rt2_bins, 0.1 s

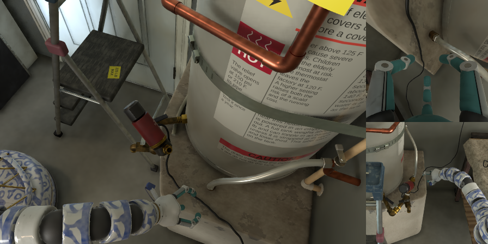R 585 -777 104, 68 -28 -68, 49 -52 70, 58, tips 0 -37 147, 32 19 147, -32 19 147. Camera 400 -870 952, 40 33 -86, 69 -72 5

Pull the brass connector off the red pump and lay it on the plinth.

0 128 128 128 128 128 128 150 128 128 128 128 128 128 128 128 128
